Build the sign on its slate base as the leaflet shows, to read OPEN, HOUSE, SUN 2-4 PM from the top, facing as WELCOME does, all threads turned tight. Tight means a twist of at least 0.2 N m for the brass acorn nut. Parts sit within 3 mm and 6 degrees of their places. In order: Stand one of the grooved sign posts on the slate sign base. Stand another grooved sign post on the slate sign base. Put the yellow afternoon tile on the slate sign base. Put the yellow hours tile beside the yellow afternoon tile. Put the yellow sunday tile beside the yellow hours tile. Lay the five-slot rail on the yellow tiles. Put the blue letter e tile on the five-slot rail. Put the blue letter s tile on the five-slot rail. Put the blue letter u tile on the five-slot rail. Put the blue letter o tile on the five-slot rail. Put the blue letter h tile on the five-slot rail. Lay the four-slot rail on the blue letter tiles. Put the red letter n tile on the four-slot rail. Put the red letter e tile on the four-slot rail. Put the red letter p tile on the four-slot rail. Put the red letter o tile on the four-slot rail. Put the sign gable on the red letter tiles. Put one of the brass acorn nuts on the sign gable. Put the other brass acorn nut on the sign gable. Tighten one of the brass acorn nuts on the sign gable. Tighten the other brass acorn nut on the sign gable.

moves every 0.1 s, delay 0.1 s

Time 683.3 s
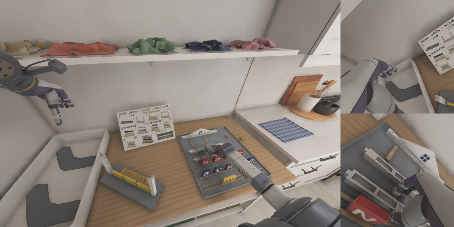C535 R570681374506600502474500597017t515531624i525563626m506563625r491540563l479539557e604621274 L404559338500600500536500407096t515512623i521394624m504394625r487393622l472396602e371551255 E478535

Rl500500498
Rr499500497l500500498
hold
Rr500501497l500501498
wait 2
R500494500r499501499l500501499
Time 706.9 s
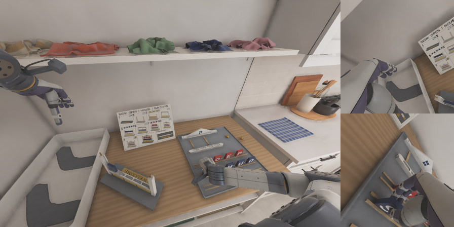C535 R556673342530595509475499597010t515533625i524558626m506558625r490540566l479539560e620596286 L404559338500600500536500407096t515512623i521394624m504394625r487393622l472396602e371551255 E478535

Rt501513496i499494498m499495498
Rr500500497l501501497
R500495500t501510497r500500497l501501497
R500488500
R498481500500495500500r500500497l500500498
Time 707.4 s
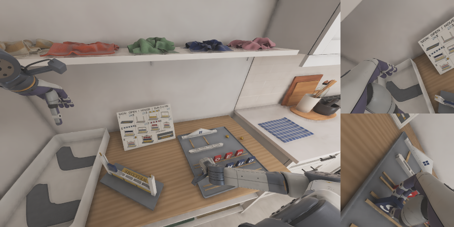C535 R556672342530595508475499597008t515536624i524558626m506559625r490540562l479540556e620596286 L404559338500600500536500407096t515512623i521394624m504394625r487393622l472396602e371551255 E478535

R495479500500487500500r500500497l500500498
R485477500500478500500
R472475500500471500500r500501497l500501498
R457475500500467500500
R446477500500465500500
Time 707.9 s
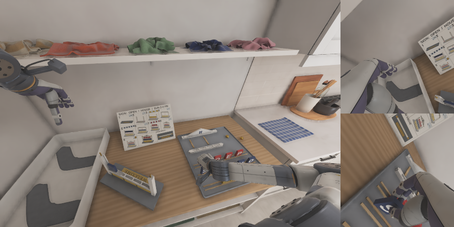C535 R548661343526595518446499584008t515536624i524558626m506559625r490541558l479540552e623586289 L404559338500600500536500407096t515512623i521394624m504394625r487393622l472396602e371551255 E478535

R438479500499465500500
R435481501499465500500t502511497r499501499l500501499
R434482501500465500500e471519529
R435484500500465501500
R434485499500464501500
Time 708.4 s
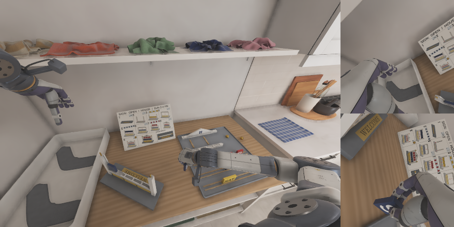C535 R521652343514595528411500546008t515536624i524558626m506559625r490542556l478541551e614594298 L404559338500600500536500407096t515512623i521394624m504394625r487393622l472396602e371551255 E478535

R434488497500464501500
R434491496500464500500
R434493495500464500500
R434496495500464500500
R434498494500464500500
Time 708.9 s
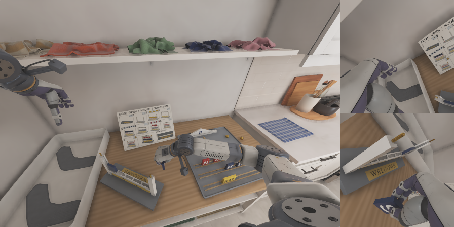C535 R484646342494595531402500481008t515536624i524558626m506559625r490542556l478542551e587600318 L404559338500600500536500407096t515512623i521394624m504394625r487393622l472396602e371551255 E478535

R433501493500463501500
R433502492500463501500
R433504491500464501500
R433505491500464500500
R439506491500467500500
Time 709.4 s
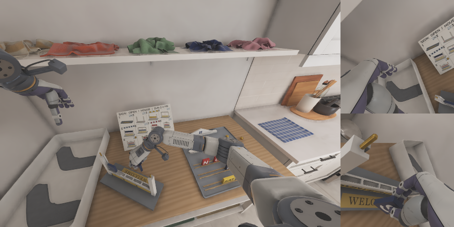C535 R454647339479595523426500432008t515536624i524558626m506559625r490542556l478542551e559601327 L404559338500600500536500407096t515512623i521394624m504394625r487393622l472396602e371551255 E478535

R447505493500472500500
R462506495501480500500
R479507497501488501500
R493507499
R499504501500499500500
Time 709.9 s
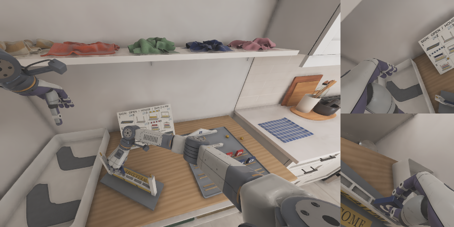C535 R432650336472595512461500408008t515536624i524558626m506559625r490542556l478542551e527598325 L405560338500600500536500407096t515512623i521394624m504394625r487393622l472396602e372551255 E478535

R500501501500500500500
hold
hold
R500503500499500500500
R501505501497500500500
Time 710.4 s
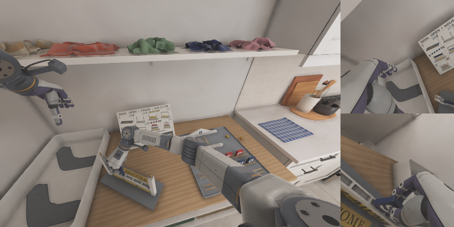C535 R431651336471595511462499408008t515536624i524558626m506559625r490542556l478542551e525599325 L404559338500600500536500407096t515512623i521394624m504394625r487393622l472396602e371551255 E478535

R501505501
R501504500
R500506499
R500508499
R500507500
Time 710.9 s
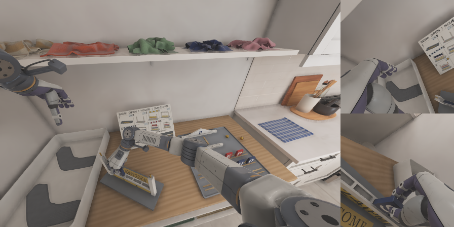C535 R431653336471595509462497408008t515536624i524558626m506559625r490542556l478542551e524600324 L404559338500600500536500407096t515512623i521394624m504394625r487393622l472396602e371551255 E478535

R500503500
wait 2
Rt501505499i499497499m500497499r500501500
R500500500t501500500i500499500m500499500r500500499
Rt500498500i500502500m500502500r500499500
Rt500496500i500505500m500505500r500499500
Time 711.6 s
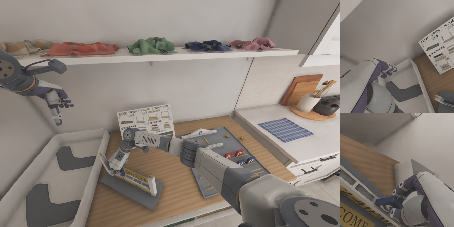C535 R431655336471595509462497408010t515534625i524559626m506559625r490542556l478542551e524600323 L404559338500600500536500407096t515512623i521394624m504394625r487393622l472396602e371551255 E478535

Rt500493500i500509500m500509500r500499502l500499501
Ri500507500m500506500r500499503l501497503
Ri500503500r500499507l501498505
hold
Rl500500502
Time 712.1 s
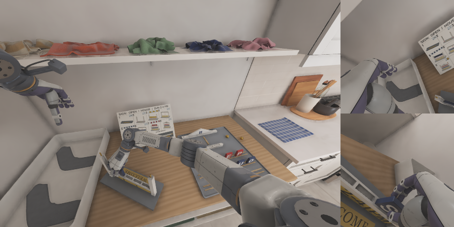C535 R431655336471595509462497408024t515527625i524566626m506567625r490540562l479539555e524600323 L404559338500600500536500407096t515512623i521394624m504394625r487393622l472396602e371551255 E478535

Rr500500502l500500503e499509493
Rr500500502e497515489
Rr500500502l500500503e495518486
Rr500500502e494515487
Re495512488
